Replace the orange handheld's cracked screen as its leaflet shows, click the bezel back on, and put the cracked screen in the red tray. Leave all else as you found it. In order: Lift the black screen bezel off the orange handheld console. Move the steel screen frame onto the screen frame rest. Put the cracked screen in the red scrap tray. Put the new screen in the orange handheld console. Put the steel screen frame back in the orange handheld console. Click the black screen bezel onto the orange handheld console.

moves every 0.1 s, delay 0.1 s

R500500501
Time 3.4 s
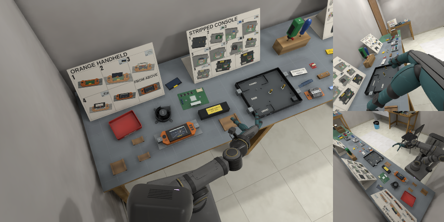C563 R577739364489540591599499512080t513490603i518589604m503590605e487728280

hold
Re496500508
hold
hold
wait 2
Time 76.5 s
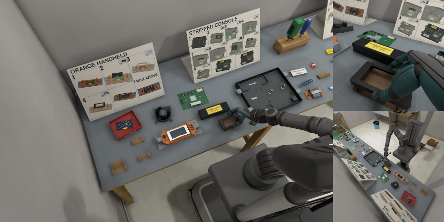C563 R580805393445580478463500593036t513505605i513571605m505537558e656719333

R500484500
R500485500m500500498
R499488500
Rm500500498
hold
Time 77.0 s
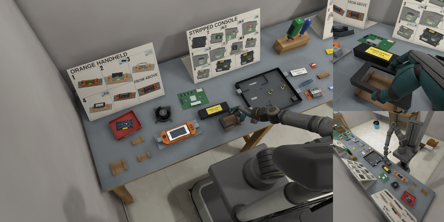C563 R580800392445581478463500593036t513505605i513571605m505537555e655714331

hold
hold
R498494501
R494488501499500500500m500501499
R479482502
R462480503498500500500
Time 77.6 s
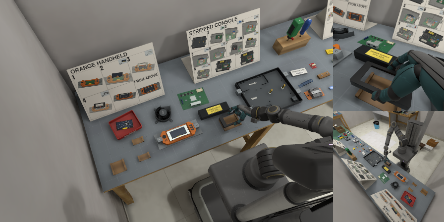C563 R580798392445580478463500593036t513505605i513571605m505537553e654713330

R445484504498500500500
R434490504497500499500
R429495501
R428498498497500499500
R428499493
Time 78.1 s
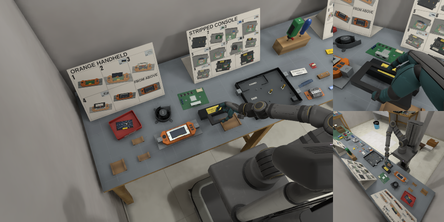C563 R564793393445580476463503593036t513505605i513571605m505538553e645707342

R430499488497500499500e455494546
R430499481e453495541
R432500476497500499500e450495536
R434501471497500499500e447497532
R437502469
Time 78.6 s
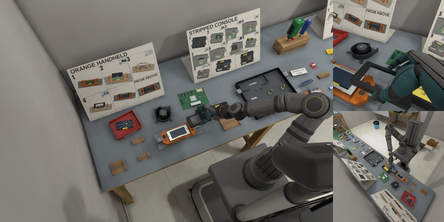C563 R536792389447580472463507592036t513505605i513571605m505538553e629704359

R444506471498500499500
R453510475
R467515482499500500500
R479516488
R490513494499500500500
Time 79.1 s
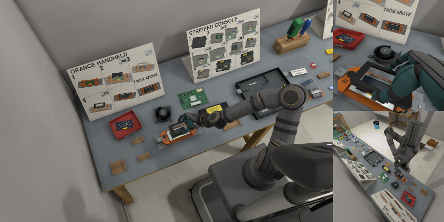C563 R515795379448580470462510592036t513505605i513571605m505538553e611705369

hold
hold
hold
hold
R501503500
R501506500500499500500
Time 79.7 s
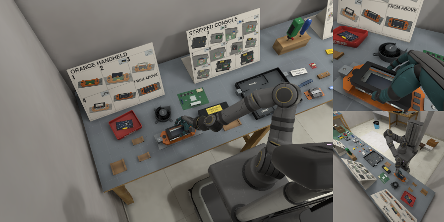C563 R512798377448579469462511592036t513505605i513571605m505538553e608709372

R501507499
R501505498
R502503498501500501500
R502502497503500502500
R502502498506500503500
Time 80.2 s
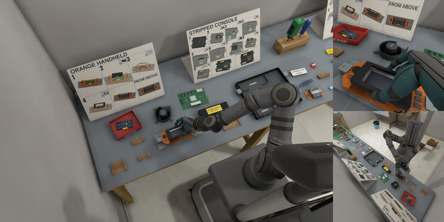C563 R513800377448579469462511592036t513505605i513571605m505538553e609711374

R501502498508500503500
R501503498508500503500
R500504499
R500506500503500502500
R500507501
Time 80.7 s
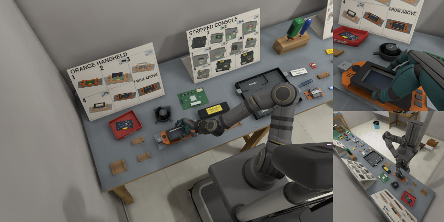C563 R513801376445580476462502592036t513505605i513571605m505538553e610715376

Re501510504
hold
R500501501
hold
hold
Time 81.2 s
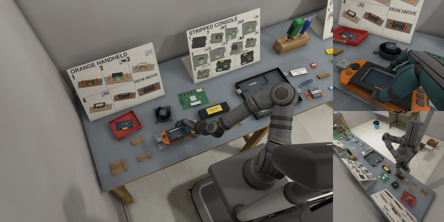C563 R513803376444580477462500592036t513505605i513571605m505538553e611718378

R500502501t500522497i502479497
R500505500t501536492i503466491m500500501
R500508500t503544487i505459486
R500510500i505458486
R501513501t503544486i507457485
R500514501t501544486m500500499
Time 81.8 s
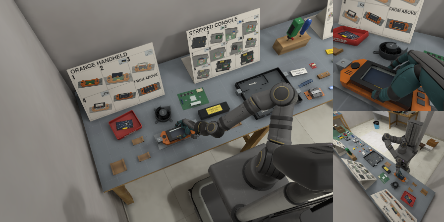C563 R513804376444579477461500592035t514507605i513571605m505538553e611719378

R499516501t501544486
R499516501
hold
hold
R498510500
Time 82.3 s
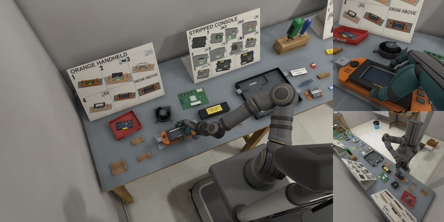C563 R513805376443579477461498592035t518506605i514570605m505538553e611721379

R498505500
R498499500
R498495500e498492497
hold
hold
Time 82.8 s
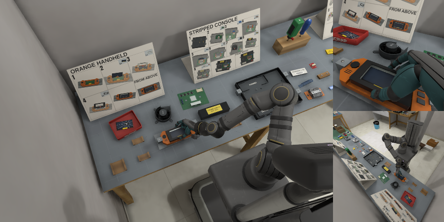C563 R513804376444579477461500592035t515506605i512570605m505538553e611720378

R500498501
hold
Rt504544486
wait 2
R501500501
R501501501t504535492i505467491
Rt501512499i501488499
R500501501t499500500i499500500
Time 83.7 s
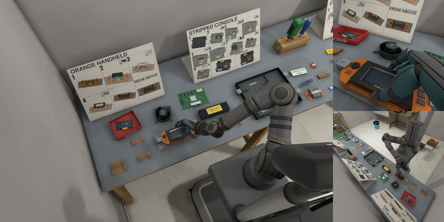C563 R513804376444580477461500592035t514506605i512570605m505538553e611719378

Rt499499500i499501500
Rt499499500i499502500
Rt500499500i500502500
Rt500496499i500505500m500500501
Rt500491499i501510500m500499505
Rt499495500i501507500
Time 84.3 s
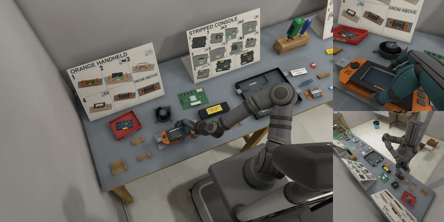C563 R513804376444580477462500592043t514501604i511576605m505538553e611720378

Rt499499500i501502500m500500505
R501499500t499500500i500501500m500500505
R501493500t500499500m500500504
R501485501i500502500
R503470503m500500502
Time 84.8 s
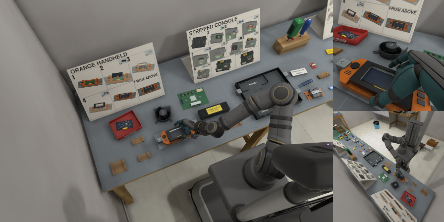C563 R513803376444580477462500592051t513496604i512582605m505537561e611719378

R506457505
R513447510
R520442514
R527443518
R530448520
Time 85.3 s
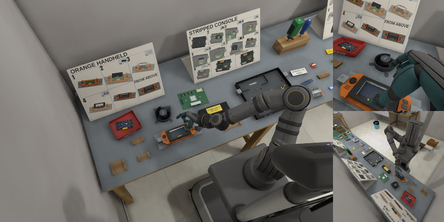C563 R517787380444580477462500592052t513495604i512583605m505537563e615704367

R527459518
R521471514
R513483509
hold
hold
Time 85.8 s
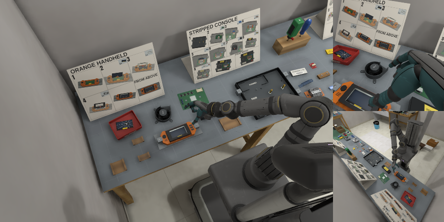C563 R525774385444580477462500592052t513495604i512583605m505537563e620691347

hold
hold
hold
hold
hold
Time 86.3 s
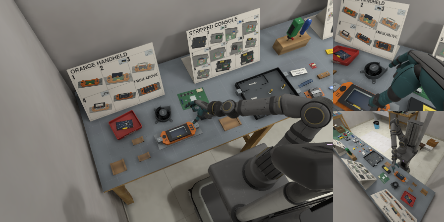C563 R525773385444580477462500592052t513495604i512583605m505537563e621691346

hold
hold
hold
hold
hold
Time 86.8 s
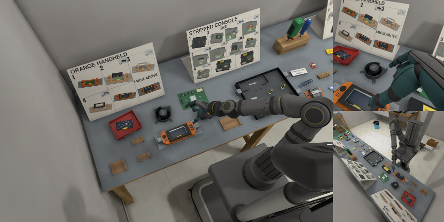C563 R525773385444580477462500592052t513495604i512583605m505537563e621691346

done
